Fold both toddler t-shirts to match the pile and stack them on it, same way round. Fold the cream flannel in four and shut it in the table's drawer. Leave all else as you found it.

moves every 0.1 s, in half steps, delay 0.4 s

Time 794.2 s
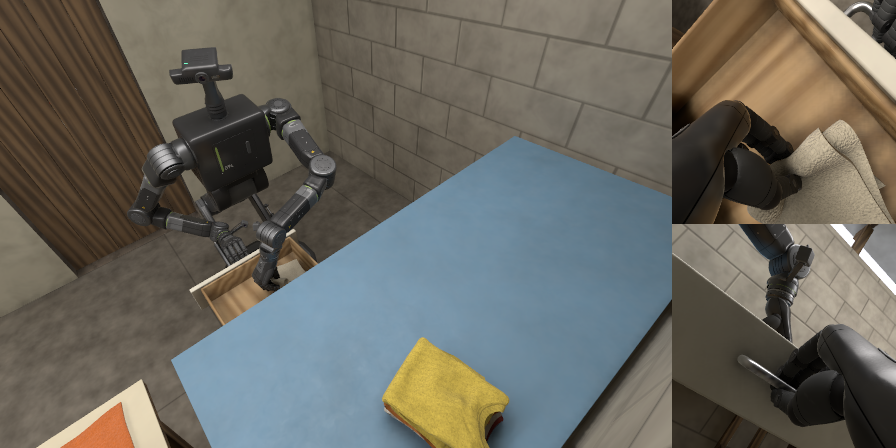C543 R395751473554547430530412464000t515542623i520551624m504548624r487551622l472556609e288723522 L422750446526595518576468556007t514469625i522447626m504447627r487453622l472451609e469687513

L488502490
Rr501496498 L490500490
Rt503524489 L492500492
L494500496
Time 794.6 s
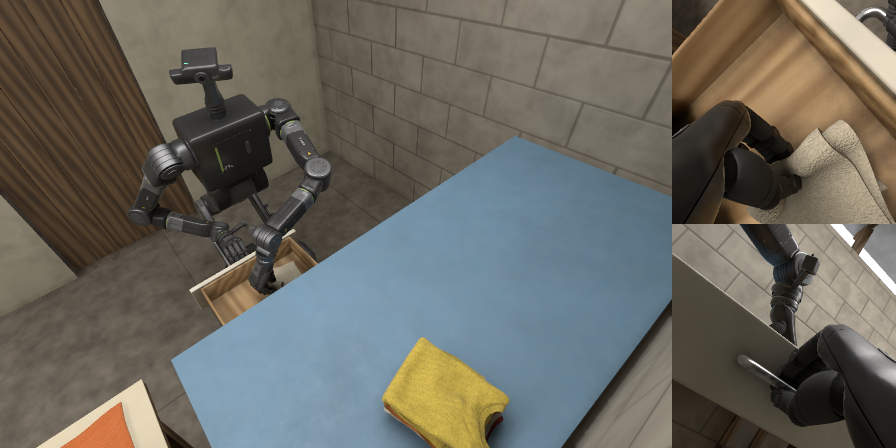C543 R395751473554547430530412464000t515542623i520551624m504548624r487551622l472556609e288723522 L419751443526595518577469556007t514469625i522447626m504447627r487453622l472451609e466687511

hold
hold
Rl500497499
hold
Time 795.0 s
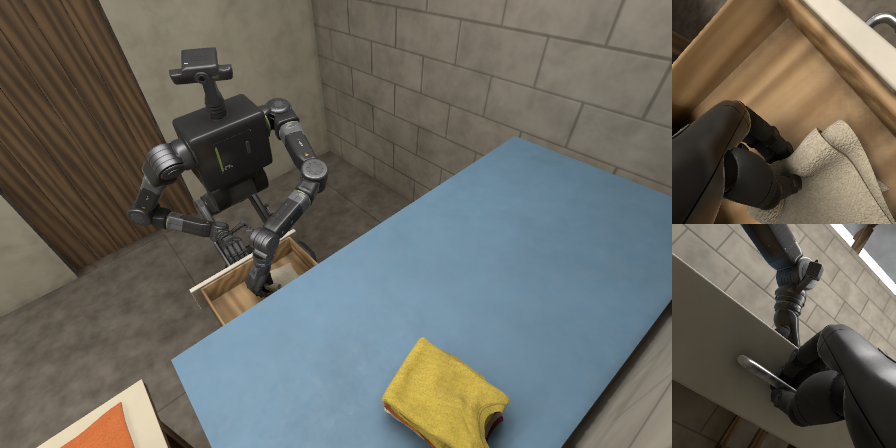C543 R395751473554547430530412464000t515542623i520551624m504548624r487551622l472556609e288723522 L418751441526595518577469556007t514469625i522447626m504447627r487453622l472451609e463688510

L502494502500500502500
L500486502498500504500
L500476500496500506500e514488502
L498470500494498506500
L498466500494498508500
Rl501497499 L496464500494500508500
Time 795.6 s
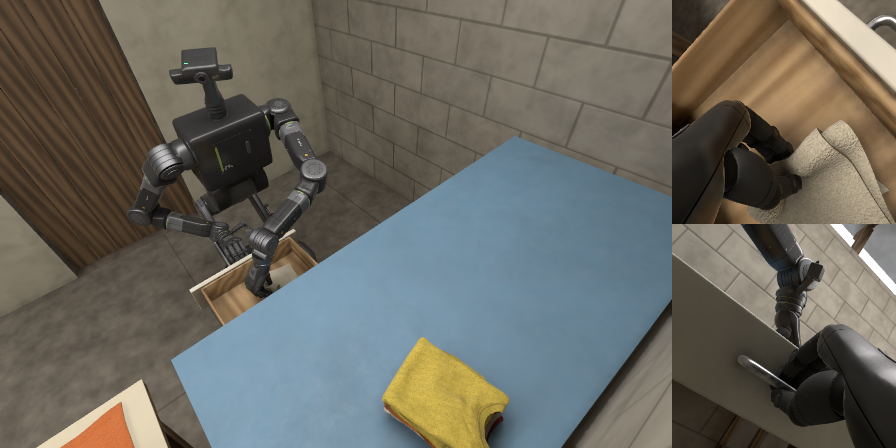C543 R395751473554547430530412464000t515542623i520551624m504548624r487551622l471556609e288723522 L417750441525595518577470556007t514469625i522447626m504447627r487453622l472451609e464687510

L498460498494500508500
L494458496494500510500
L494456496492498510500e516482504
L492456496492498512500e518472503
